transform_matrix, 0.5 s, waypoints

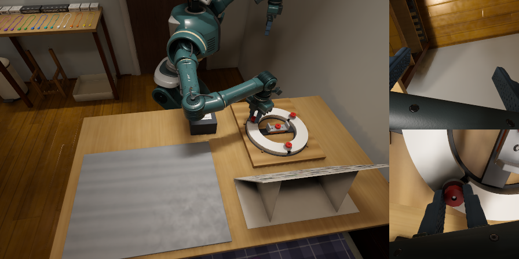R 408 -337 68, -1 0 -100, 78 -62 -1, 24. L 389 151 265, 0 0 -100, 0 100 0, 110. Base. Camera 321 -1083 792, -16 63 -76, 96 27 1
right matrix: 0.623 0.782 -0.007 0.408 0.782 -0.623 0.005 -0.337 -0.001 -0.009 -1.000 0.068; gripper: 0.024
left matrix: -1.000 -0.001 0.000 0.389 -0.001 1.000 0.000 0.151 0.000 0.000 -1.000 0.265; gripper: 0.110
base: 0.000 0.000 0.000

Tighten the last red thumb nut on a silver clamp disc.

right matrix: 0.992 -0.127 -0.003 0.407 -0.127 -0.992 -0.004 -0.338 -0.003 0.004 -1.000 0.068; gripper: 0.000
left matrix: -1.000 -0.001 0.001 0.389 -0.001 1.000 0.000 0.150 -0.001 0.000 -1.000 0.266
